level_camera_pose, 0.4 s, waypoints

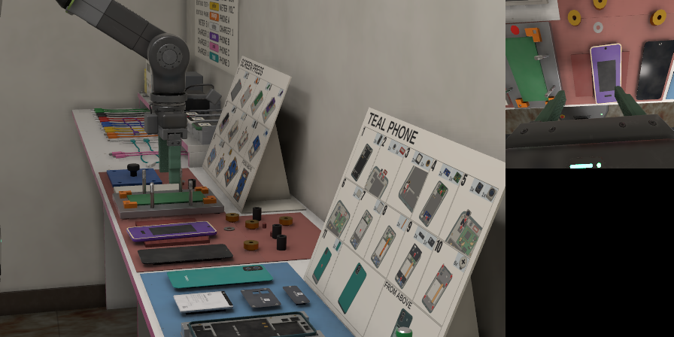R -155 382 1574, 0 100 0, 29 0 -96, 84. Base. Camera 498, 0 23 97, 100 -1 0
R461595644500600500529500404084 B500500500

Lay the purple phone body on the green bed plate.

R463607632500600500531500405084
